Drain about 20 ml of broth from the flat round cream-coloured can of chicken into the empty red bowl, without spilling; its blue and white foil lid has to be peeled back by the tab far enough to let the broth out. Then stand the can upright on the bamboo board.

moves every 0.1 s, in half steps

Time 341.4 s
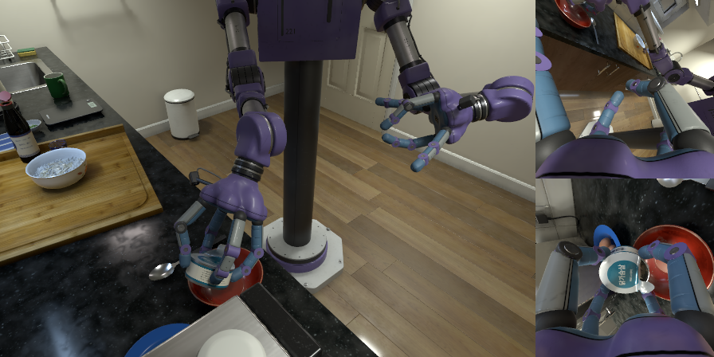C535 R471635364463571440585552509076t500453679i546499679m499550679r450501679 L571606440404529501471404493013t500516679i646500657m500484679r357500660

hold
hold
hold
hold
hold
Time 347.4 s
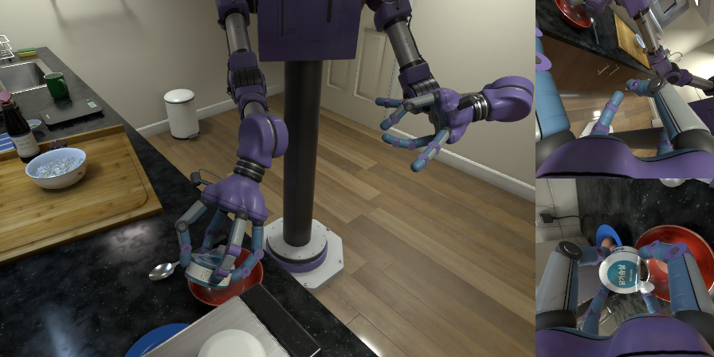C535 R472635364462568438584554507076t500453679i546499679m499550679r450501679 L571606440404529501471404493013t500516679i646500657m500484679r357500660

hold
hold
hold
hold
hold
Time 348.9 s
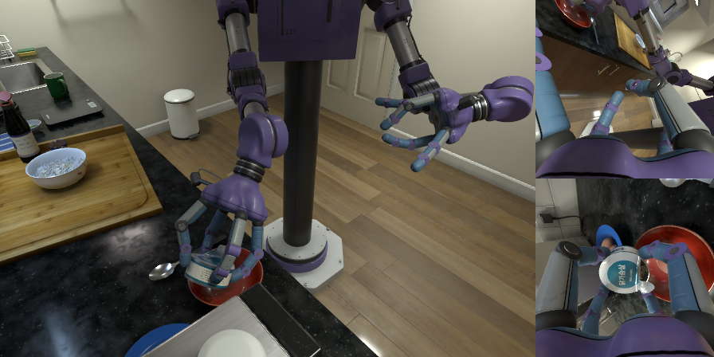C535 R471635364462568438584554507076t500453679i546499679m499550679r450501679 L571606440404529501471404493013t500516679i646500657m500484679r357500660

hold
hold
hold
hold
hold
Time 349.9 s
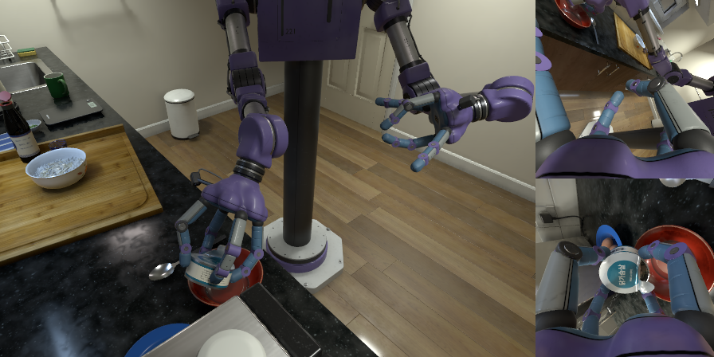C535 R471635364462568438584554507076t500453679i546499679m499550679r450501679 L571606440404529501471404493013t500516679i646500657m500484679r357500660

hold
hold
hold
hold
hold
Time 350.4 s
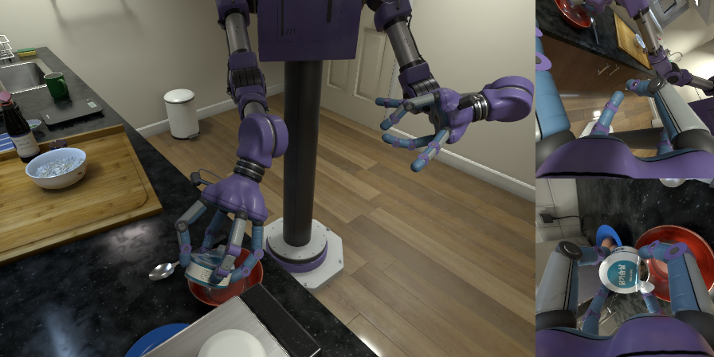C535 R471635364462568438584554507076t500453679i546499679m499550679r450501679 L571606440404529501471404493013t500516679i646500657m500484679r357500660

hold
hold
hold
hold
hold
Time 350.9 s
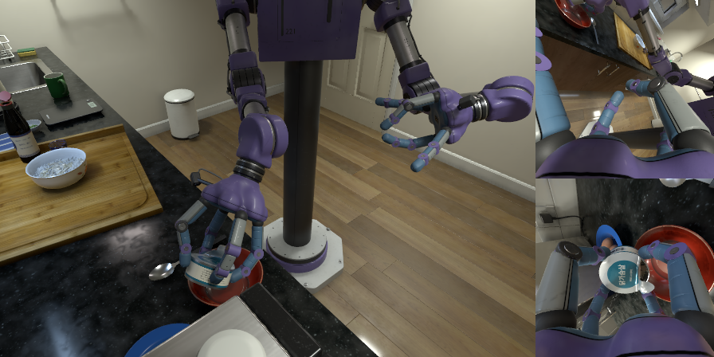C535 R471635364462568438584554507076t500453679i546499679m499550679r450501679 L571606440404529501471404493013t500516679i646500657m500484679r357500660

hold
hold
hold
hold
hold
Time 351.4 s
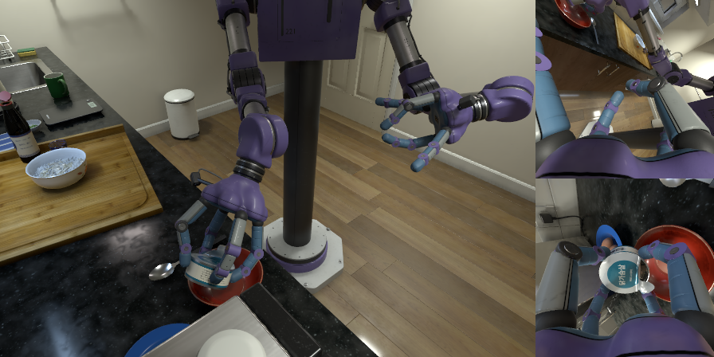C535 R471635364462568438584554507076t500453679i546499679m499550679r450501679 L571606440404529501471404493013t500516679i646500657m500484679r357500660

hold
hold
hold
hold
hold
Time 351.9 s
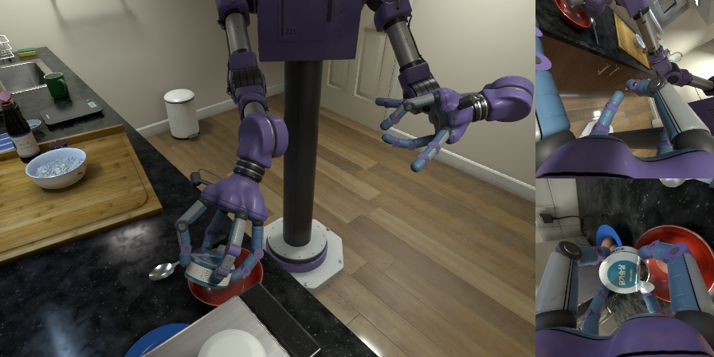C535 R471635364462568438584554507076t500453679i546499679m499550679r450501679 L571606440404529501471404493013t500516679i646500657m500484679r357500660

hold
hold
hold
hold
R501500503506500496500 Lt500505500m500495500
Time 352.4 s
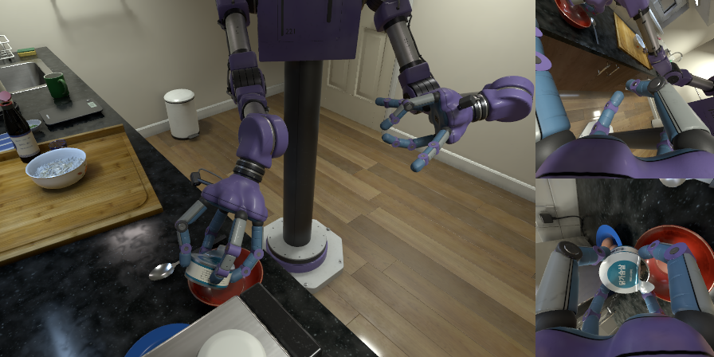C535 R472635364462569438584553507076t500453679i546499679m499550679r450501679 L571606440404529501471404493013t500516679i646500657m500484679r357500660

R502500505513500492500 Lt500517500m500483500
R504498506521500488500 Lt500527500m500471500
R507498511528500487500 Lt500528500m500468501
R507496515531500484500 Lt500523500m500475501
R506496524531500484500
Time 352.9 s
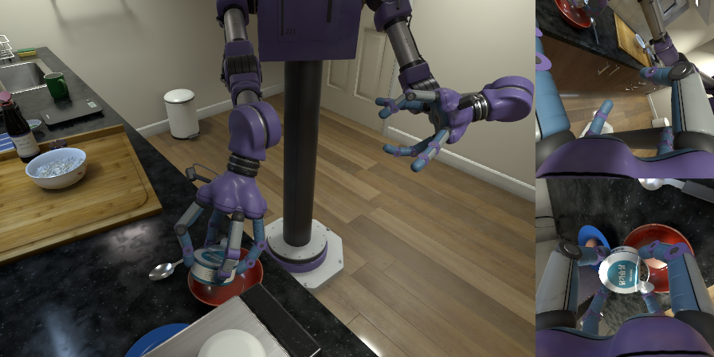C535 R473636367471585455590540518076t500453679i546499679m499550679r450501679 L571606440404529501471404493082t500551679i646500657m500449679r357500660

R508494532531500484500
R511494542531500484500
R510492550532500482500
R503494558531502484500
R475496563526504486500
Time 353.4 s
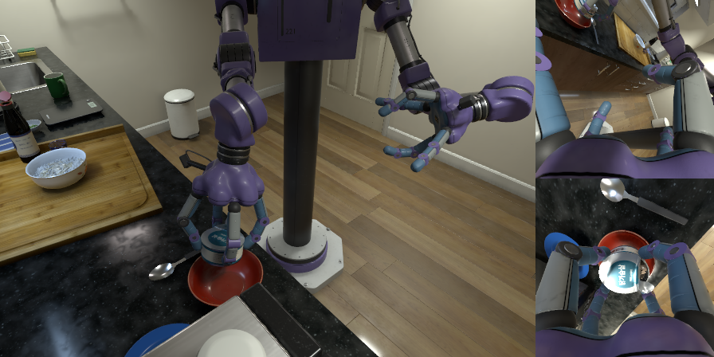C535 R475634381484597480594521525076t500453679i546499679m499550679r450501679 L571606440404529501471404493089t500555679i646500657m500446679r357500660

R447500566520504490500
R421502561513506492500
R410502557508506494500
R406502556505508498500
R407502554505508498500
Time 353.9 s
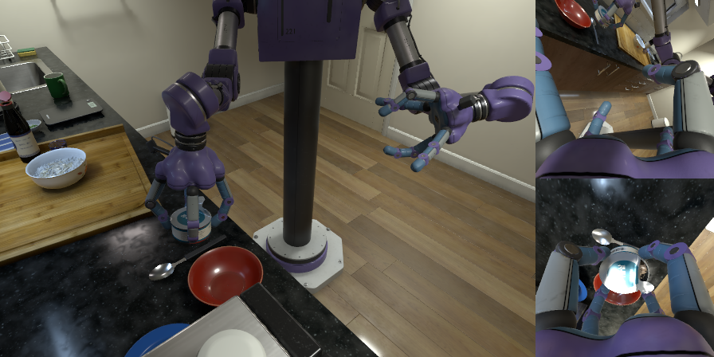C535 R454635396488599488597514521076t500453679i546499679m499550679r450501679 L571606440404529500471404493089t500555679i646500657m500446679r357500660

R405502553507508498500
R405502553507506498500
R405504553505506498500
R405502553505508498500
R404502555505508498500
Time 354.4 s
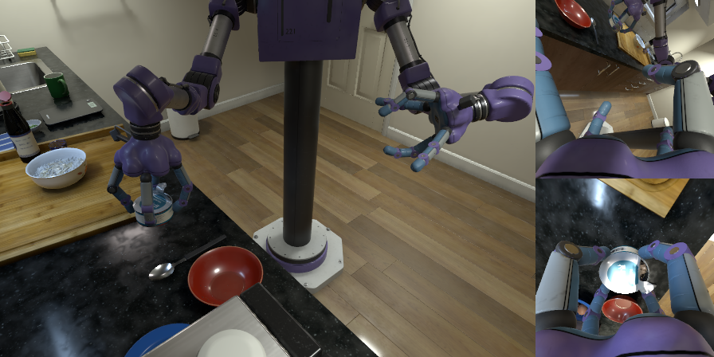C535 R430635410490599493598511516076t500453679i546499679m499550679r450501679 L571606440404529500471404493089t500555679i646500657m500446679r357500660

R407502554505508498500
R407502554505508498500
R407502554506506496500
R407502554506506496500
R407502554505508498500
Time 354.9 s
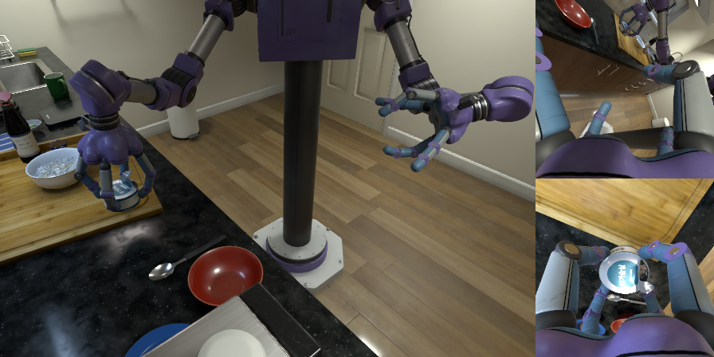C535 R408636423492600497599508511076t500453679i546499679m499550679r450501679 L571606440404529500471404493089t500555679i646500657m500446679r357500660

R407500552505508498500
R407500552505506498500
R407504552505506498500
R412508550505506498500
R431522539503506499500
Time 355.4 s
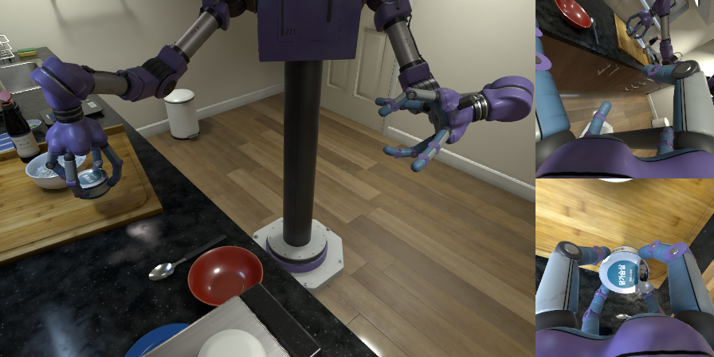C535 R381637438495600502600505504076t500453679i546499679m499550679r450501679 L571606440404529500471404493089t500555679i646500657m500446679r357500660

R452540528502504501500
R476548515
R492544504500502500500
R500538500
R502532501
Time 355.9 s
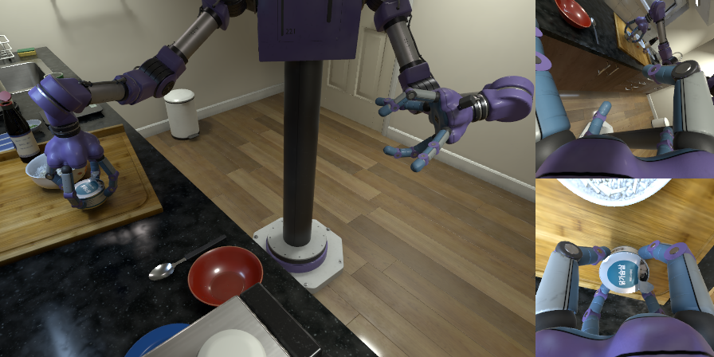C535 R377649441495600502600505503076t500453679i546499679m499550679r450501679 L571606440404529501471404493089t500555679i646500657m500446679r357500660

R502518501
hold
hold
hold
hold
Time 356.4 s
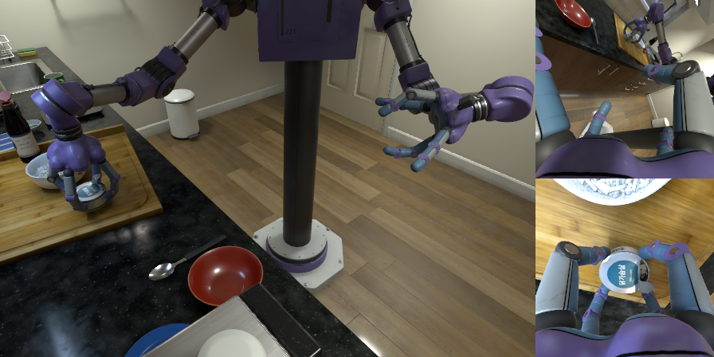C535 R377650441495600502600505502076t500453679i546499679m499550679r450501679 L571606440404529501471404493089t500555679i646500657m500446679r357500660

R500500500
R500504500
R500508500
R500508500
R500506500
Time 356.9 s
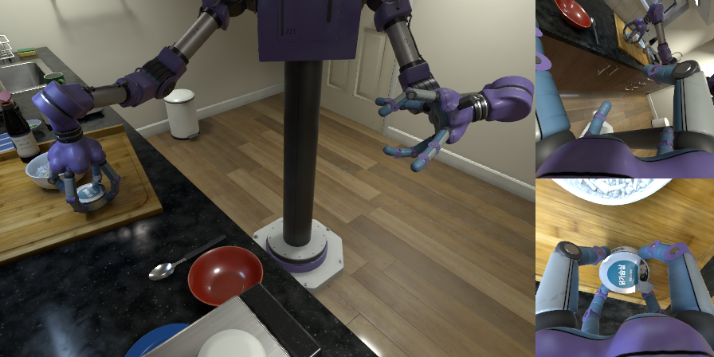C535 R377652441495600502600505503076t500453679i546499679m499550679r450501679 L571606440404529501471404493089t500555679i646500657m500446679r357500660

R500506500
R500508500
R500500500
hold
R500500500
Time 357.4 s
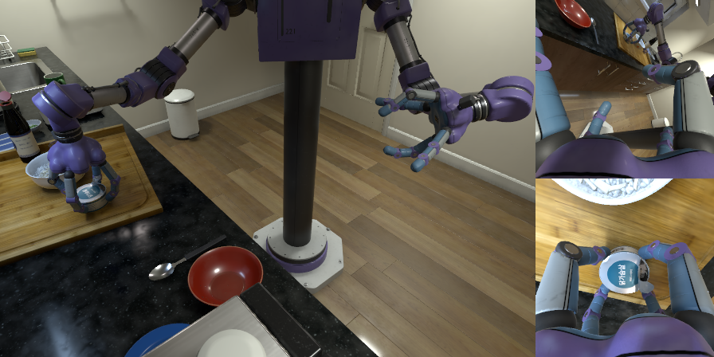C535 R377652441495600502600505503076t500453679i546499679m499550679r450501679 L571606440404529501471404493089t500555679i646500657m500446679r357500660

hold
hold
hold
hold
hold
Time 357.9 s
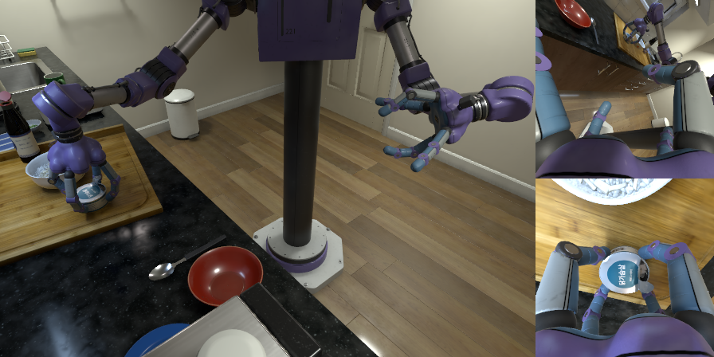C535 R377652441495600502600505502076t500453679i546499679m499550679r450501679 L571606440404529501471404493089t500555679i646500657m500446679r357500660

Rt500526490i464501484m501462484r538499484
Rt500513495i480501492m501477492r523499492
Rt500495499i503501498m501500498r500499498
Rt500486500i515501500m501512500r489499500
Rt500485500i516501500m500514500r487499500
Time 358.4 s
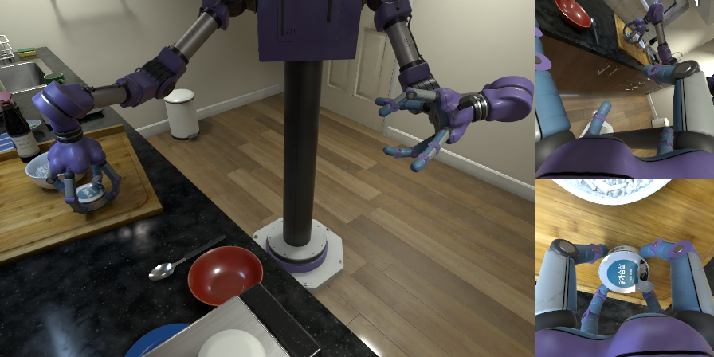C535 R377652441495600502600505502090t500444678i554500678m500555678r445500678 L571606440404529501471404493089t500555679i646500657m500446679r357500660

Rt500488501i514501501m500513501r487499501
Rt500496500i505500500m500505500r495500500
hold
R500492500t500501500i499500500m500499500r501500500
R500470500t500501500m500499500r501500500
